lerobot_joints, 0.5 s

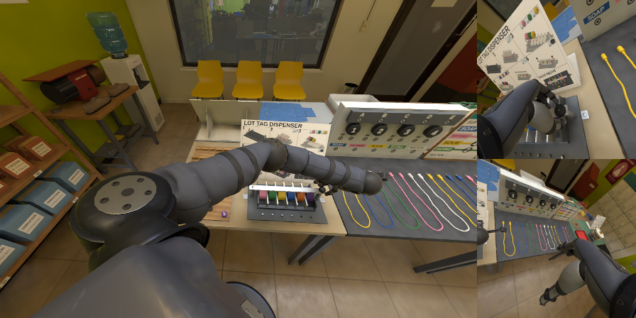R joints 110 54 -73 103 -99 95 -133, 533 -256 505, 0 0 -100, 100 0 0, 96, tips 15 -12 123, 21 106 124, 4 106 125, -13 107 122, -28 104 102. L joints 74 4 -97 56 46 -93 118, 645 84 100, 1 3 -100, -50 -87 -3, 20, tips 15 -22 125, 15 -72 125, 6 -44 74, -10 -40 66, -21 -39 60. Torso joints 767. Base. Head 46 45. Camera 107 58 681, 49 50 -71, 72 -70 0
{"right_j1.pos": 110.1, "right_j2.pos": 54.5, "right_j3.pos": -73.0, "right_j4.pos": 103.1, "right_j5.pos": -98.8, "right_j6.pos": 95.2, "right_j7.pos": -133.1, "right_grip.pos": 100, "right_thumb_x.pos": 14.9, "right_thumb_y.pos": -12.0, "right_thumb_z.pos": 123.1, "right_index_x.pos": 21.1, "right_index_y.pos": 105.7, "right_index_z.pos": 124.2, "right_middle_x.pos": 3.9, "right_middle_y.pos": 106.3, "right_middle_z.pos": 125.3, "right_ring_x.pos": -12.5, "right_ring_y.pos": 106.7, "right_ring_z.pos": 121.6, "right_little_x.pos": -28.1, "right_little_y.pos": 104.4, "right_little_z.pos": 102.2, "left_j1.pos": 74.2, "left_j2.pos": 3.6, "left_j3.pos": -96.7, "left_j4.pos": 55.8, "left_j5.pos": 46.3, "left_j6.pos": -93.1, "left_j7.pos": 118.2, "left_grip.pos": 21, "left_thumb_x.pos": 15.4, "left_thumb_y.pos": -22.4, "left_thumb_z.pos": 124.6, "left_index_x.pos": 15.0, "left_index_y.pos": -71.8, "left_index_z.pos": 125.2, "left_middle_x.pos": 6.1, "left_middle_y.pos": -43.7, "left_middle_z.pos": 73.8, "left_ring_x.pos": -9.9, "left_ring_y.pos": -40.2, "left_ring_z.pos": 65.8, "left_little_x.pos": -21.4, "left_little_y.pos": -39.0, "left_little_z.pos": 59.6, "t1.pos": 767.5, "forward.pos": 0.0, "left.pos": 0.0, "turn_left.pos": 0.0, "pan.pos": 45.9, "tilt.pos": 45.5}

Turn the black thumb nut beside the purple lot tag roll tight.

{"right_j1.pos": 110.0, "right_j2.pos": 54.5, "right_j3.pos": -73.0, "right_j4.pos": 103.1, "right_j5.pos": -98.8, "right_j6.pos": 95.2, "right_j7.pos": -133.1, "right_grip.pos": 100, "right_thumb_x.pos": 14.9, "right_thumb_y.pos": -12.0, "right_thumb_z.pos": 123.1, "right_index_x.pos": 21.1, "right_index_y.pos": 105.6, "right_index_z.pos": 124.2, "right_middle_x.pos": 3.9, "right_middle_y.pos": 106.3, "right_middle_z.pos": 125.3, "right_ring_x.pos": -12.6, "right_ring_y.pos": 106.7, "right_ring_z.pos": 121.6, "right_little_x.pos": -28.2, "right_little_y.pos": 104.3, "right_little_z.pos": 102.2, "left_j1.pos": 73.9, "left_j2.pos": 3.5, "left_j3.pos": -96.7, "left_j4.pos": 55.5, "left_j5.pos": 46.1, "left_j6.pos": -92.8, "left_j7.pos": 118.3, "left_grip.pos": 12, "left_thumb_x.pos": 15.5, "left_thumb_y.pos": -29.1, "left_thumb_z.pos": 124.6, "left_index_x.pos": 15.1, "left_index_y.pos": -65.3, "left_index_z.pos": 125.3, "left_middle_x.pos": 6.0, "left_middle_y.pos": -43.8, "left_middle_z.pos": 74.0, "left_ring_x.pos": -10.0, "left_ring_y.pos": -40.2, "left_ring_z.pos": 65.8, "left_little_x.pos": -21.2, "left_little_y.pos": -39.1, "left_little_z.pos": 59.5, "t1.pos": 767.5, "forward.pos": 0.0, "left.pos": 0.0, "turn_left.pos": 0.0, "pan.pos": 45.8, "tilt.pos": 45.5}
